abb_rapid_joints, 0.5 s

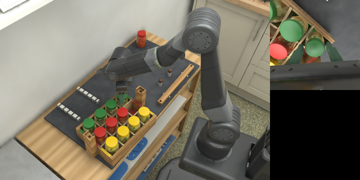R joints -9 30 94 0 55 -20, 507 3 113, 0 0 -100, 48 -88 0, 58. Torso joints 426. Base. Camera 158 679 1056, 25 -59 -77, -91 -42 3
MoveAbsJ [-8.8,30.3,94.3,-0.1,55.5,-20.0], vmax, fine, tool0;
g_MoveTo 58.5;
Set_torso [426.1];
Set_base [0.0,0.0,0.0];

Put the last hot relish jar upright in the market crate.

MoveAbsJ [-5.3,26.7,89.7,-0.1,63.7,-23.5], vmax, fine, tool0;
g_MoveTo 72.5;
Set_base [0.0,0.1,0.0];
